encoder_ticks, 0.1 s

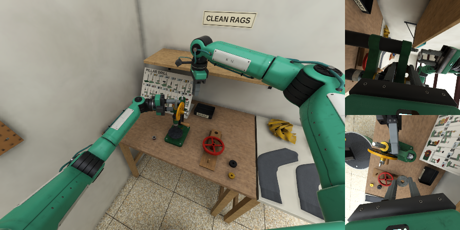R joints 98 28 -90 74 -85 95 -45, 708 -172 325, 1 0 -100, 100 2 1, 32. L joints 52 8 -41 57 124 -69 7, 699 -86 246, -13 -99 1, 1 1 100, 36. Torso joints 674. Head -5 42. Camera 141 -8 691, 74 -6 -67, -8 -100 0
3159,2371,1023,2889,1081,3124,1535,32,2636,2134,1579,2702,3453,1269,2133,36,674,1993,2527

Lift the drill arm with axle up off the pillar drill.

3144,2452,1019,2977,1076,3114,1595,22,2637,2132,1579,2702,3453,1270,2134,0,674,1993,2527
